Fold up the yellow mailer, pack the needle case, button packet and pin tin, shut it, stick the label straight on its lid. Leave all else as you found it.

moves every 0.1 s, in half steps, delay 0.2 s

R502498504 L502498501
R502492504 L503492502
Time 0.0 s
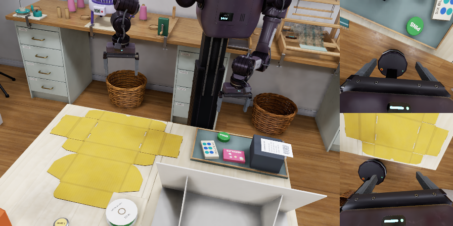C535 R461647525500600500400500490110e455555596 L583680518500600500401500490110e626652594

R502478504e500484497 L502480504e498480496
R502462504e501466496 L500464503e497462498
R502452504e501458496 L502454501e498454496
R504452505e501458496 L503454502e498456496
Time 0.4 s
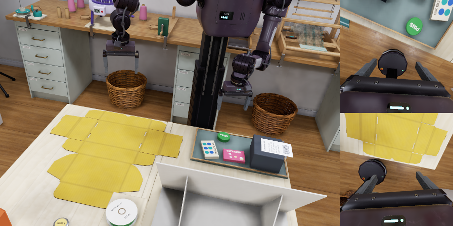C535 R461641525500600500400500490110e455551596 L583674518500600500401500490110e626648594

R503458502e499462494 L503458502e498458496
R503472502e498470493 L500472503e498464499
hold
L503498502
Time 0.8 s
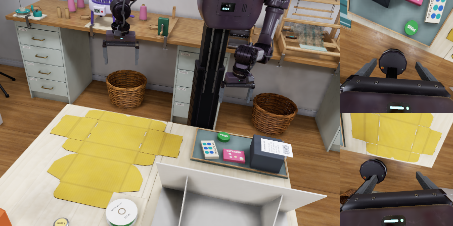C535 R462634525500600500400500490110e455542596 L583666518500600500401500490110e626639594

L503498502
hold
R502496504
hold
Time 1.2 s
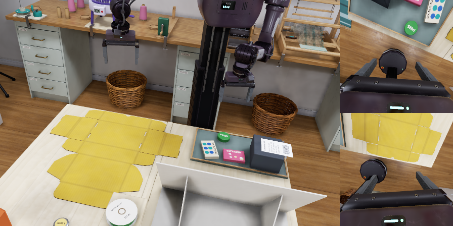C535 R461634525500600500400500490110e455542596 L583667518500600500401500490110e626639594

B501495498
B502488495
B503481492
B504475490
B505468487
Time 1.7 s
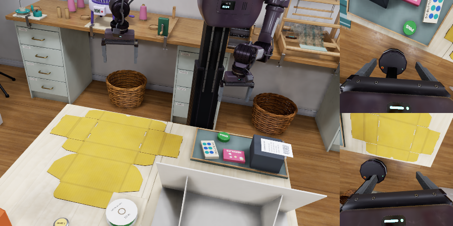C535 R458634526500600500400500491110e450542597 L579667518500600500400500491110e621639592

B506463485
B507458483
B507454482
B507451480
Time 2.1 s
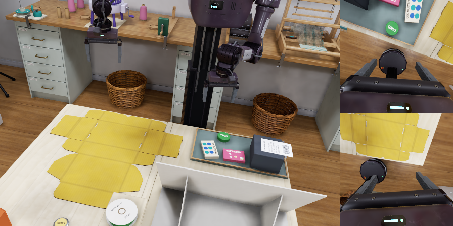C535 R438634527500600500400500495110e433542598 L559667514500600500400500495110e603639586

B507449479
B508447478
B508446478
B508447478
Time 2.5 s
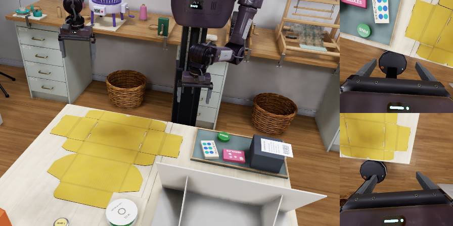C535 R410634531500600500400500502110e409542603 L530667510500600500400500501110e578639580

B508448479
B508451480
B507454482
B506459483
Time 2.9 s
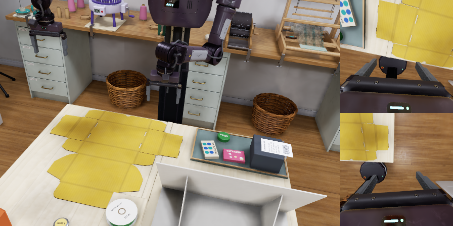C535 R381634537500600500400500508110e385542608 L499667508500600500400500508110e552639574

B506464485
B505469487
B504475490
B503482493
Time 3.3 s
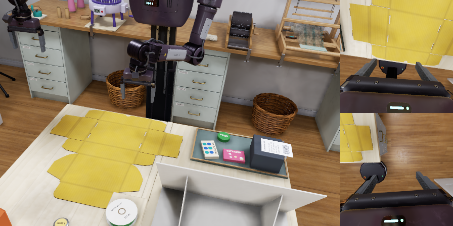C535 R359634543500600500401500513110e368542614 L476666508500600500401500513110e533639572

B502489496
hold
hold
hold
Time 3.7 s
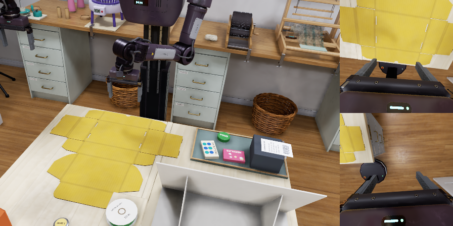C535 R350634545500600500401500515110e362542615 L466667508500600500401500515110e527639571

hold
hold
hold
hold
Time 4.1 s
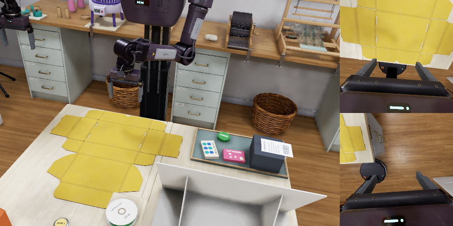C535 R352634545500600500401500515110e363542615 L467667508500600500401500515110e527639571

hold
hold
L503498502
L498498499497502500500
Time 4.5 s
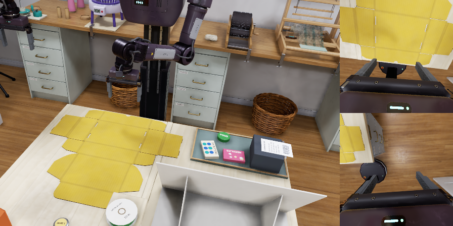C535 R351634545500600500401500515110e363542615 L467667508500600500401500515110e527639571

L491496488492506501500
L481492475484510501500
L470486464476514502500
L458480453469522504500
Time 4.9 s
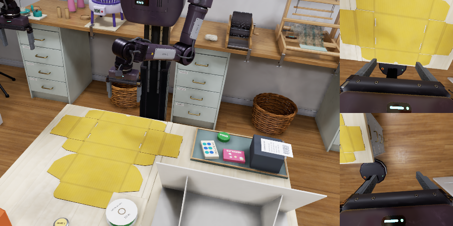C535 R351634545500600500401500515110e363542615 L465666506500600496402500518110e527638569

L448476447462528506500
L434470444457534507500
L423468446454540507500
L414466451454546507500
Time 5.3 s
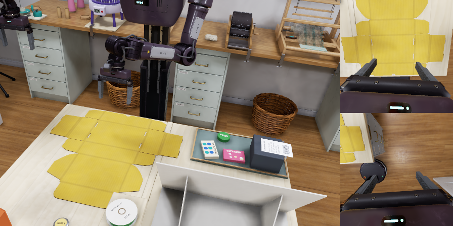C535 R351634545500600500401500515110e363542615 L452661493493594467408506538110e529635560

L411468461454552507500e511466437
L411474474457558507500e516458431
L417488489462564503500e516454434
L429502500470566500500e515450438
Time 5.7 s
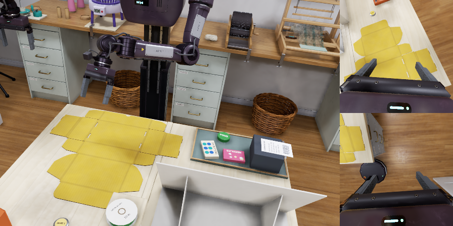C535 R351634545500600500401500515110e363542615 L435655485475580446424519562110e532628547

L450520509478564496500e515444438
L476536512485562491500e518440441
L505550509494560485500e519436446
L536558505503554480500e518432451
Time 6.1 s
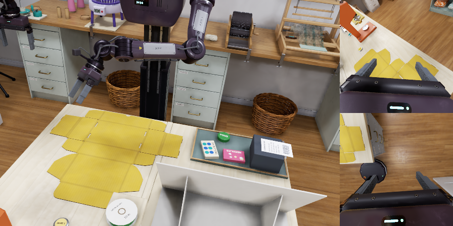C535 R351634545500600500401500515110e363542615 L421658485450570448461536585110e536616533

L565560497508546476500e518430453
L589556490515538474500e518430461
R502498504 L606546484519528472500e517432468
L618532478521520473500e516434472
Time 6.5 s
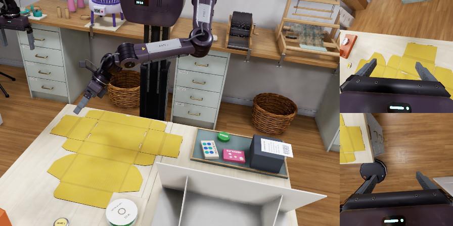C535 R351634545500600500401500515110e363542615 L432672484447581474506535594110e541601523

L622518476522512474500e513438477
L620504476521506476500e509446482
L610496479522500479500e507450488
L598490482519496482500e505458491
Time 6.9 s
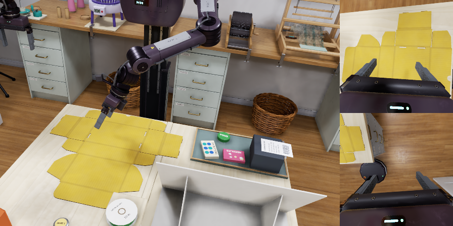C535 R351634545500600500401500515110e363542615 L455677479460591490520519596110e546588518

L579486486515496487500e501466493
L564486489511496489500e499472494
L545488494509496492500e495482496
L526492500
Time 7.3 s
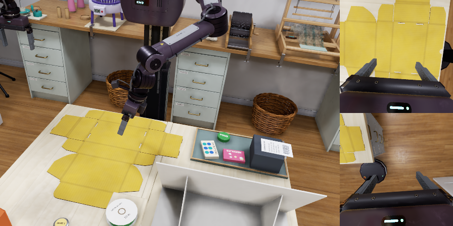C535 R351634545500600500401500515110e363542615 L475675475472596502519504598110e549579517

L512494501501500498500
hold
hold
hold
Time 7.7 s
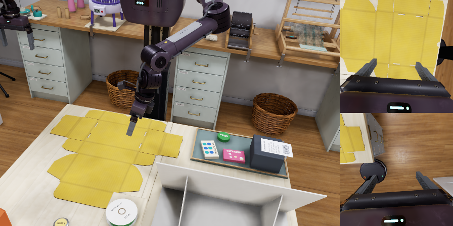C535 R351634545500600500401500515110e363542615 L479674474475597505518500598110e550578517

hold
hold
L505498504
hold
hold
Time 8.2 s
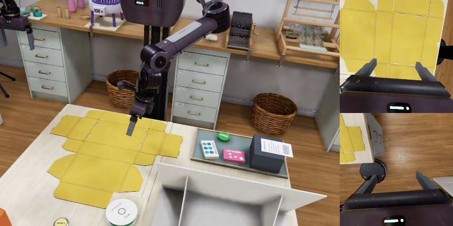C535 R351634545500600500401500515110e363542615 L479674474475597505518500598110e550578517

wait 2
R502502504498502499500
R500512503497506498500
R500520500495510496500e489530501 L502498504
R498530496492512494500e486544505
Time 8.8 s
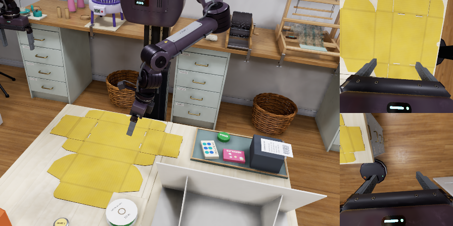C535 R351636545501600499402501517110e362543616 L479674474475597505518500598110e550578517

R501542493492514491500e485556506
R507552488492516491500e486562499
R516560479490518490500e487570497
R528568471490518487500e489586489
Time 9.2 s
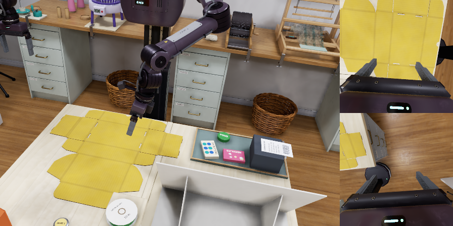C535 R350645542507599493404509528110e360553617 L479674475475597505518500598110e550578517

R539574459493516487500
R552578449493512487500
R566578437494510488500e503590454
R580572426495506491500e509586439
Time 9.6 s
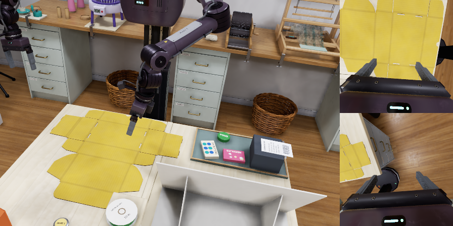C535 R357660535515598487409519537110e358572613 L479674475475597505518500598110e550578517

R594560411493502492500e516580424
R603556410496498495500e523568414
R605540404494496501500e528550405
R604526406494492505500e533536402
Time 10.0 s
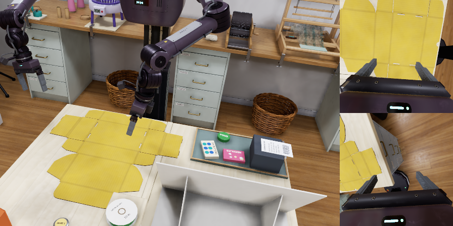C535 R375676517522596482412528540110e361589598 L479674474475597505518500598110e550578517

R599514408494490508500e540524399
R594504411493490509500e544512400
R586492415492490514500e547500407
R576484422489488517500e547492413
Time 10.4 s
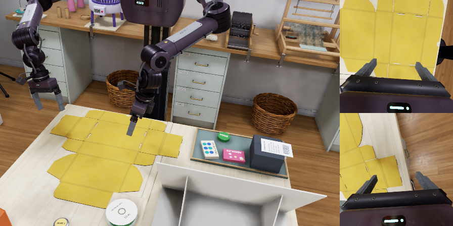C535 R397681496520596480409526533110e369594577 L479674474475597505518500598110e550578517

R564478431489488517500e546484424
R552474439489492517500e544482433
R543474447491494515500e541482443
R533476457492494514500e536480454
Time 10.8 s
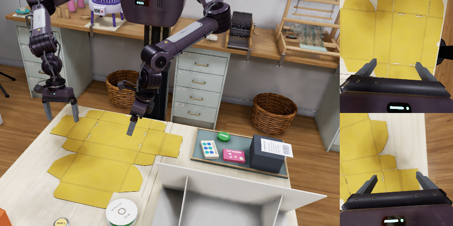C535 R413678478510596474404517523110e378590561 L479674474475597505518500598110e550578517

R522480469491494511500e529486466
R516486482495496506500e522494479
R508492493498500503500e514496485
R503496500
